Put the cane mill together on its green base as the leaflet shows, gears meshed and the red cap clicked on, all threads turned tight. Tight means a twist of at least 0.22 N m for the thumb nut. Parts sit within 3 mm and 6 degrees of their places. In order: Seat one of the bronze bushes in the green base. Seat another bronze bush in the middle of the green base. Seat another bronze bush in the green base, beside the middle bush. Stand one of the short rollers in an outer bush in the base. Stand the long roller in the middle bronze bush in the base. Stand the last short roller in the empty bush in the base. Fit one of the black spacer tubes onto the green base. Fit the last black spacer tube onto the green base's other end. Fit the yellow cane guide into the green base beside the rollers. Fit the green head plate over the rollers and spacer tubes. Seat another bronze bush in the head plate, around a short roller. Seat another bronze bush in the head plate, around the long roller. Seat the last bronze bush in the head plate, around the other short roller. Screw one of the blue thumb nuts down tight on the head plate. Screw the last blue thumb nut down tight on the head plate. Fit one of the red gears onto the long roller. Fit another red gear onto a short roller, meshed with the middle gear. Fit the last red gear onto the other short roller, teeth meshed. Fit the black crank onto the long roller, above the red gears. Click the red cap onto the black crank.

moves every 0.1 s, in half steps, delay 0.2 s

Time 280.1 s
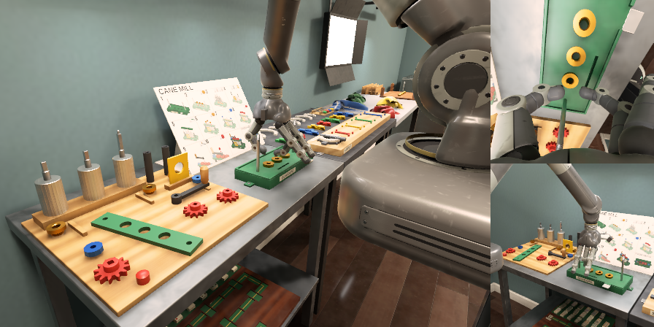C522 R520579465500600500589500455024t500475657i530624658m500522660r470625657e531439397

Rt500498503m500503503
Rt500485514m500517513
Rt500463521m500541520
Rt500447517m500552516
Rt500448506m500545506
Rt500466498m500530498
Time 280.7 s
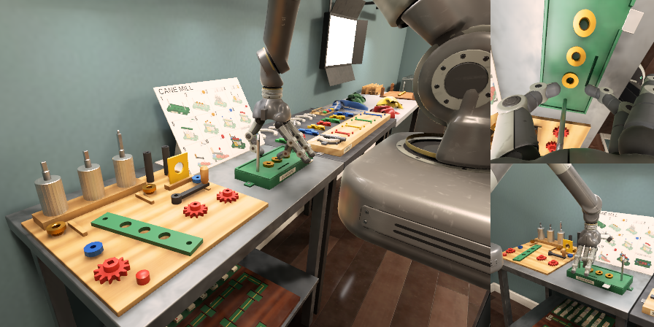C522 R520579465500600500589500455057t500461671i530624657m500541674r470625657e531439397

Rt500482496
hold
hold
R500490500t500507499m500492499
R500476500t500512500m500488500
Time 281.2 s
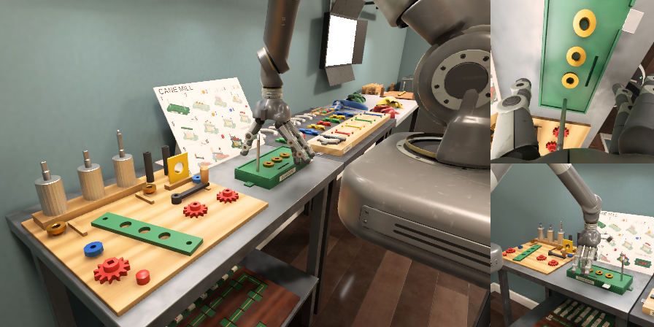C522 R520579465500600500589500455152t500408676i530624657m500590679r470625657e531439397

R498456499
R495438496t500509499m500490499
R487418494500498500500t500508499m500490499
R476406489498496499500t500507499m500489499
R464404482498494499500t500507500m500488500
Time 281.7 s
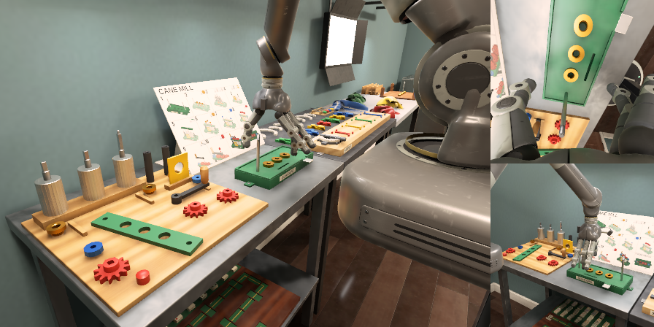C522 R520570465500600500589500455133t500420676i530624657m500577679r470625657e533435392

R449412475500494500500t500507500m500487500e520472458
R432428468500494500500t500507500m500487500
R421444463498494499500t500508500m500488500
R409464460498492499500t500509500m500487500
R404480457498492499500t500509500m500488500
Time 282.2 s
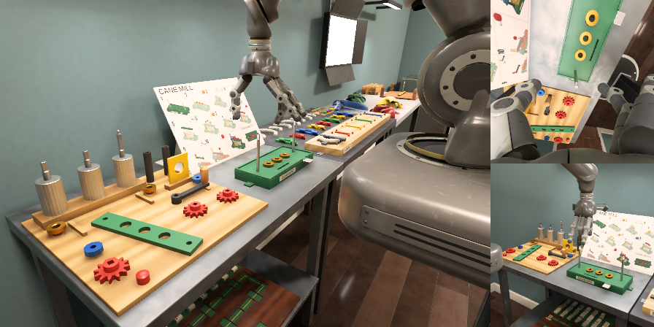C522 R508546459500600501591501459104t500430676i530624657m500558678r470625657e538426379

R403494454500494500500t500510500m500495500
R403500454500494500500t500510500m500495500
R403502454500494500500t500510500m500496500
R405504455500494500500t500509500
R405504455499494502500t500511500
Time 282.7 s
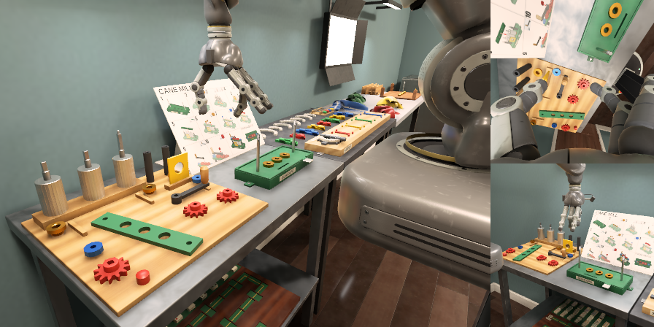C522 R482540447500600500594500465078t500442676i530624657m500544678r470625657e531428373

R405504455499492502500t500504499m500493499r500499501
R405504455499492502500t500515498i500497503m500475494r500497503
R403502454499494502500t500504500i500500499m500501500r500499500
R403502454500494500500i500501499r500501499
R402504456500494500500r500502498
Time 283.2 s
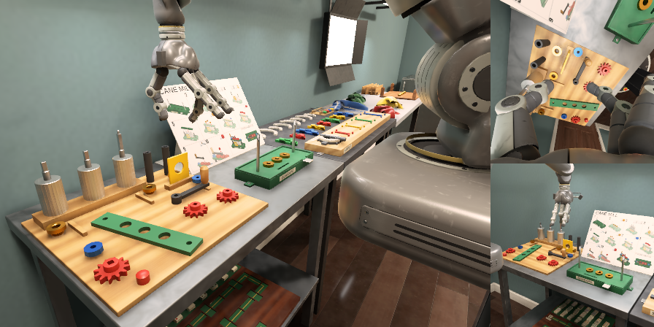C522 R455541435500600500596500472055t500455675i530624658m500533676r470624658e519434370

R403506454499494502500t500499500
R406510457501494502500
R407516455501492502500
R408526458499492502500
R414542459
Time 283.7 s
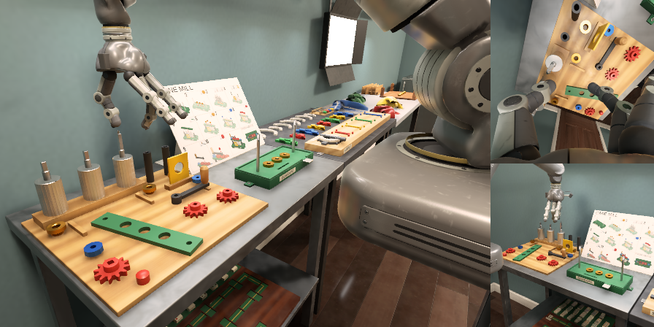C522 R428542422501600500597499477060t500457676i530625657m500540678r470625657e505446368

R427558465499496502500
R452564478
R476562491
R492546498
R498528499
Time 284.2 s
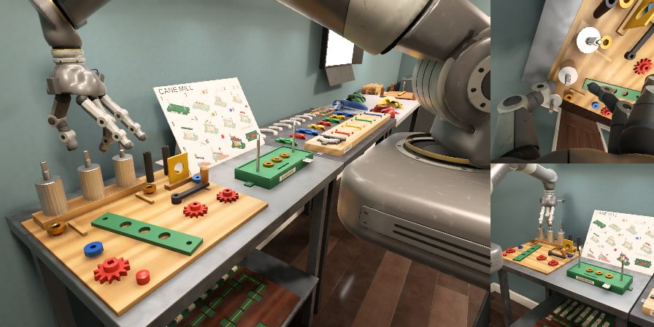C522 R407555412501600500598499482060t500457676i530625657m500540678r470625657e492465368

R500514500
hold
hold
hold
R501506502
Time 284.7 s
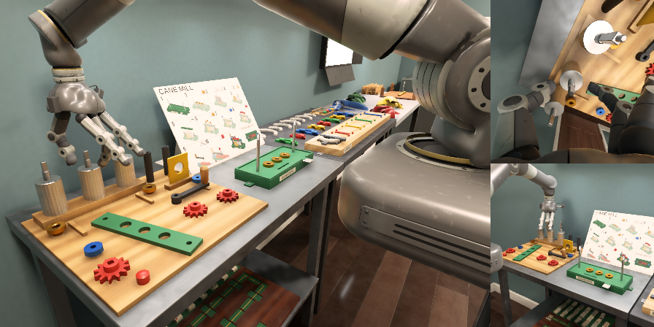C522 R406563411500600500598500482060t500457676i530625657m500540678r470625657e490468368

R501516504
R501526504
R501528504
R499524502
R500518500e500504506
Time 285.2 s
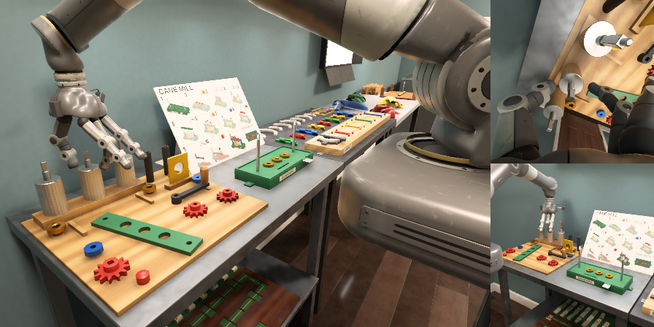C522 R406566412500600500598500482060t500457676i530625657m500540678r470625657e490470369

R500510500
hold
hold
hold
hold
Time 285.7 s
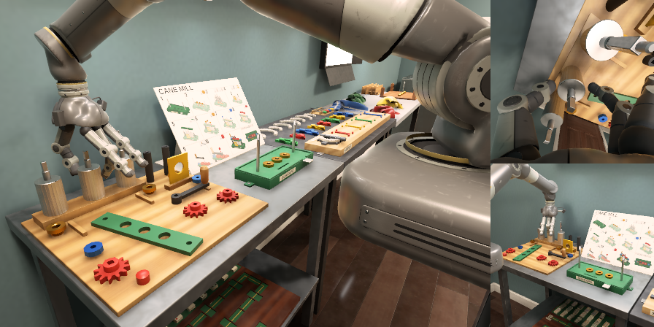C522 R406570412500600500598500481060t500457676i530625657m500540678r470625657e489471370

Rt500505500m500496500
hold
Rm500496500
Rt500505500m500496500
Rt500505500m500496500
Rt500505500m500496500
Rt500499500m500496500
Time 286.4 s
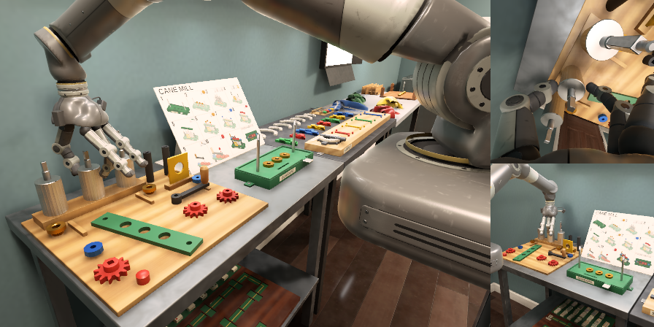C522 R406570412500600500598500482051t500462676i530625657m500536678r470625657e489471370

Rm500500501
Rt500511497i500497503m500485496r500497503
Rt500523493i500493506m500470489r500493506
Rt500531490i500493506m500459482r500493506
Rt500529490i500492506r500492506
R502494501t500529490i500492506m500459482r500492506
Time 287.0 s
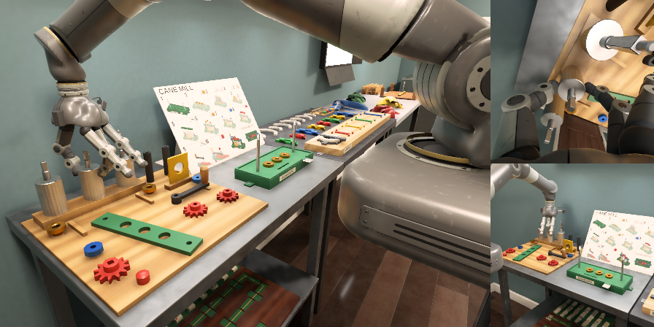C522 R406570412500600500598500481044t500464676i530624658m500532678r470624658e489471370

R502484501i500492506r500492506
R500462500i500492505r500492505
R501434498i500492505r500492505
R512410493i500492505r500492505
R527400487500498500500i500492505r500492505
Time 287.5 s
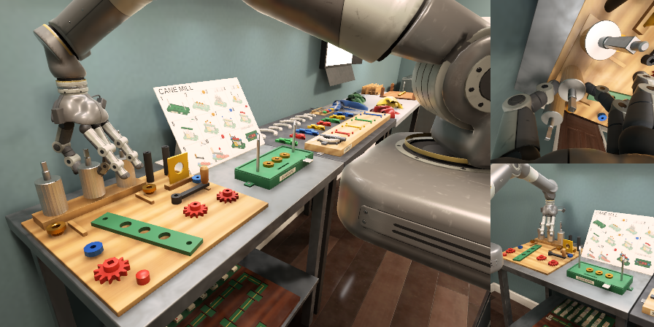C522 R406567412500600499598500481042t500466675i530610668m500531677r470610668e490470370

R550414479
R573440469500498500500
R592462470500496500500
R600472491501494498500
R603476516499494498500
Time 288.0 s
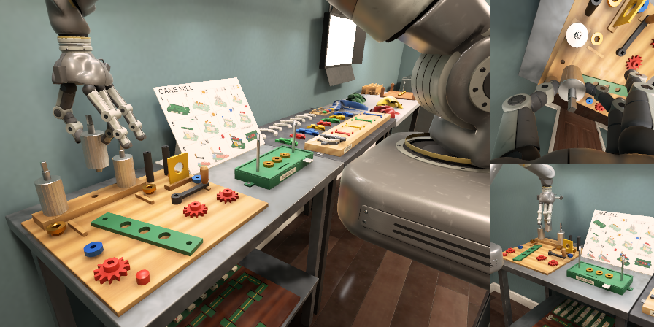C522 R416547408499600500599501483042t500466675i530600674m500531677r470600675e501450363

R601478539499496498500
R598476552501496498500
R592476559501494498500
R589476562499494498500
R587478568501494498500
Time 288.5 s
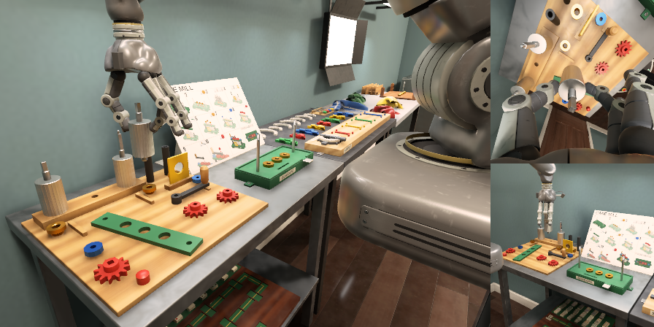C522 R443541413499600500599501488042t500466675i530600675m500531677r470600675e519433361

R584476569501494498500
R583476569
R583478569500496500500
R584478569500494500500
R585476567501494498500
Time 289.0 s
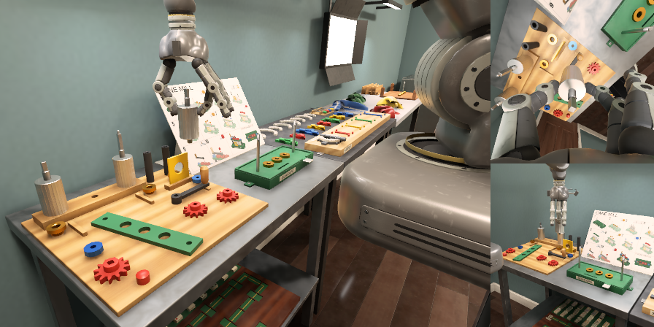C522 R467535431500600500600500493042t500466675i530600675m500531677r470600675e531426367

R583476567501496498500
R583476567500496500500
R583476569500496500500
R583476569501494498500
R581478566501494498500
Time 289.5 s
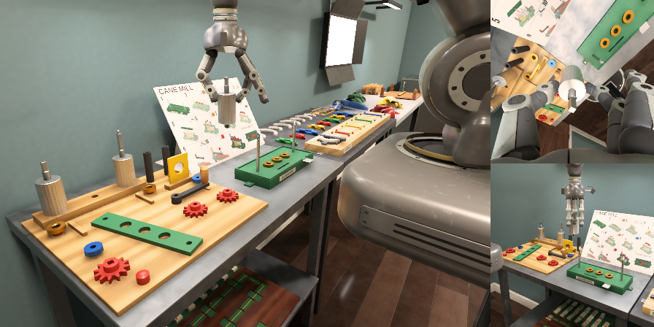C522 R490530450500600500600500498042t500466675i530600675m500531677r470600675e539424372

R583480569500496500500
R586484570500496500500
R584496569500494500500
R580516564
R573538560502496499500
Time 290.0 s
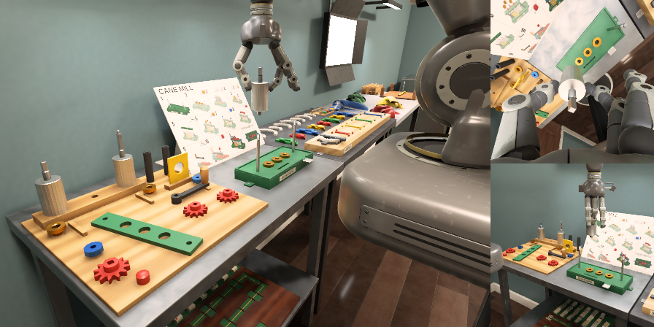C522 R514526469500600500600500504042t500466675i530600675m500531677r470600675e544425381

R563562551502494499500e504526551
R547582538e502530552
R532594526500498500500
R519592514502498501500
R509580505
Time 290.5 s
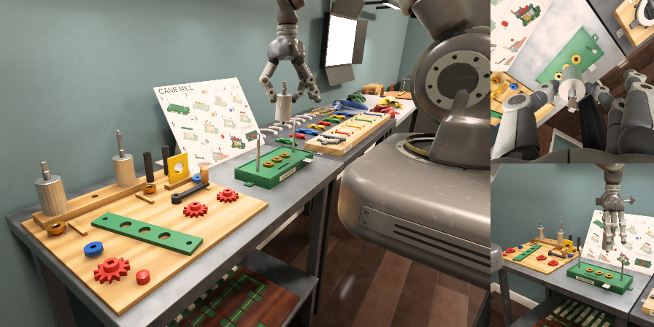C522 R532540484500600499600500508042t500466675i530600675m500531677r470600675e544431395

R502560501
R499538498
R499520498
R501508498
R501502498
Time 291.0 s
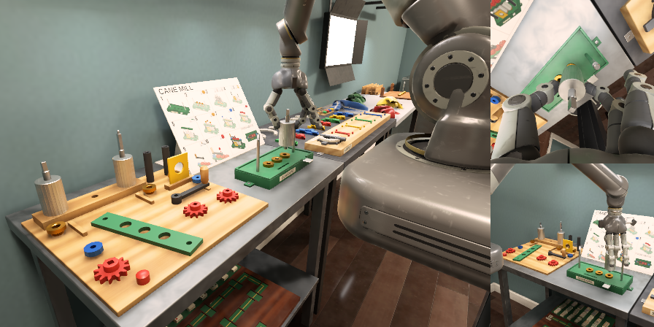C522 R535560487500600500600500509042t500466675i530600675m500531677r470600675e542438403

R500498500
R500498500
hold
hold
R501496498
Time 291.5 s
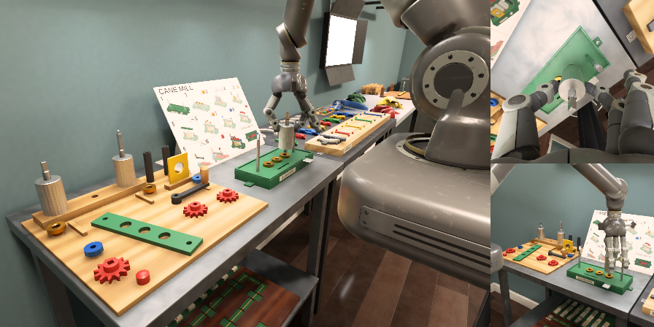C522 R535562487500600500600500509042t500466675i530600675m500531677r470600675e541439404

hold
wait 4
R499494498
hold
hold
hold
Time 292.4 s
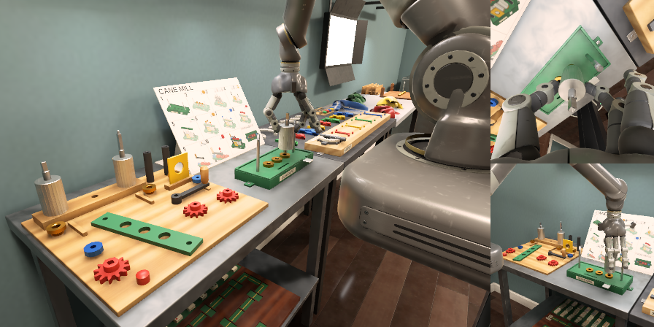C522 R535563486500600500600500509042t500466675i530600675m500531677r470600675e541439404

R499500502
R498504501
R498506499
R500508500
R501512498498502499500
R500516500498506499500
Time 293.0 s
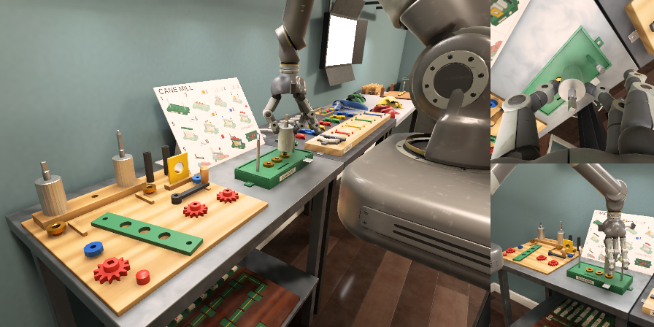C522 R535564487500600500600500509042t500466675i530600675m500531677r470600675e541440405

R500518500
R501512498
R501504498500500500500
hold
hold
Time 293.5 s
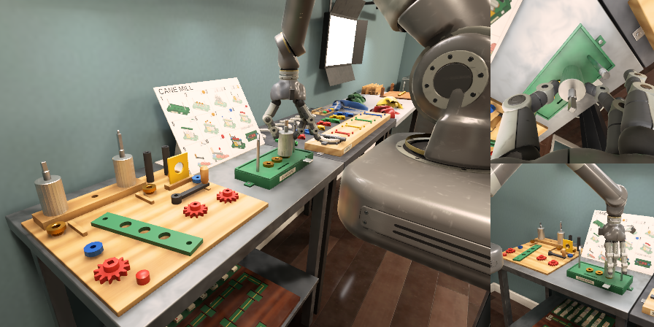C522 R535568487500600499600500507042t500466675i530600675m500531677r470600675e540442407

R501508498t500515496m500478493
Rt500500501m500499500
Rt500498500m500501500
Rt500497500m500502500
Rt500497499m500503500
Rt500494500i500507496m500506500r500507496
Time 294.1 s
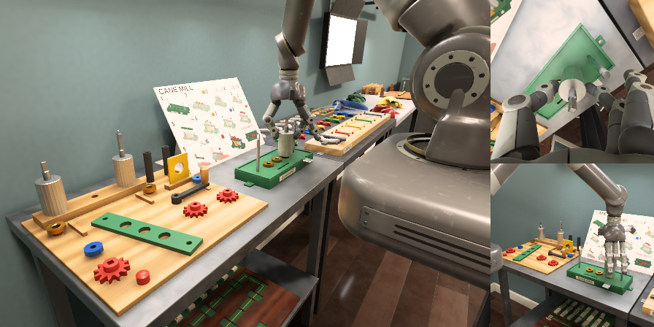C522 R535569487500600499600500506045t500465676i530600675m500533677r470600675e540442407

Rt500494500i500514491r500514491
R500500500t500496500i500519487r500514491
Ri500516488r500514490
Ri500511491r500513490
R500494500i500507494r500510492
